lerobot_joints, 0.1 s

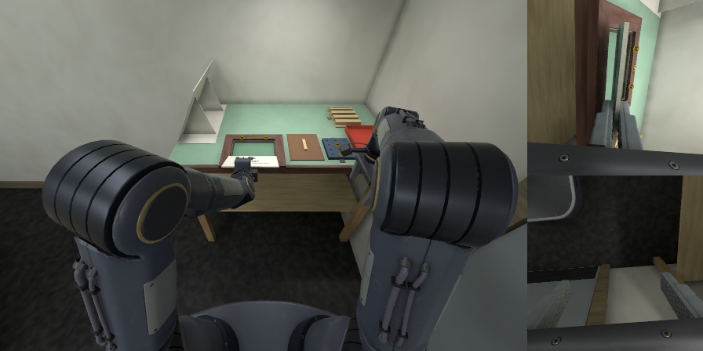R joints -51 33 -79 91 15 74 -117, 445 -299 991, 0 0 -100, 100 0 0, 100. L joints -57 37 -38 116 45 -27 62, 567 63 966, 90 -1 -44, 44 -1 90, 6. Torso joints 436. Base. Head 0 46. Camera 53 -1 1451, 69 0 -72, 0 -100 0
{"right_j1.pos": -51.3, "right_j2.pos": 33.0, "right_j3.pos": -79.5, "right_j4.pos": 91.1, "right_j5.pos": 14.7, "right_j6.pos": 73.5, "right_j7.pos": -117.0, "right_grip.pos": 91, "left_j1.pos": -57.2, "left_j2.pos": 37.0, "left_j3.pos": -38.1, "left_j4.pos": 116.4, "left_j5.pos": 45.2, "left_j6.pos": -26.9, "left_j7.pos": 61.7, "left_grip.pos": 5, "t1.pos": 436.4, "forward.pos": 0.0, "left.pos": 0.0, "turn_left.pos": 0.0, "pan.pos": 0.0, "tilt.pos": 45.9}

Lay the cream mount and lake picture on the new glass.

{"right_j1.pos": -51.3, "right_j2.pos": 33.0, "right_j3.pos": -79.5, "right_j4.pos": 91.1, "right_j5.pos": 14.7, "right_j6.pos": 73.5, "right_j7.pos": -117.0, "right_grip.pos": 91, "left_j1.pos": -57.4, "left_j2.pos": 37.0, "left_j3.pos": -38.5, "left_j4.pos": 116.2, "left_j5.pos": 45.8, "left_j6.pos": -26.1, "left_j7.pos": 61.1, "left_grip.pos": 0, "t1.pos": 436.5, "forward.pos": -0.1, "left.pos": 0.1, "turn_left.pos": 0.0, "pan.pos": 0.1, "tilt.pos": 45.9}
